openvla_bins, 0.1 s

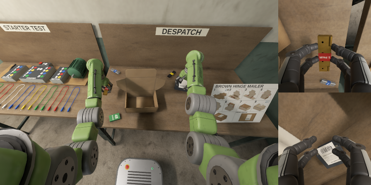R 336 -56 813, 5 57 82, -70 -56 43, 37, tips 18 -26 147, 18 27 147, -18 27 146, -18 -26 147. L -259 -23 828, 0 54 84, -99 -10 7, 26, tips 18 21 146, 18 -21 145, -18 -20 146, -18 21 146. Base. Camera 1559, 0 -60 -80

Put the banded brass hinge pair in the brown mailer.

128 128 128 128 128 128 74 128 128 128 128 128 128 128 128 128 128 128 128 134 140 115 128 126 126 22 128 128 128 128 128 128 128 128 128 128 128 128 128 128 128
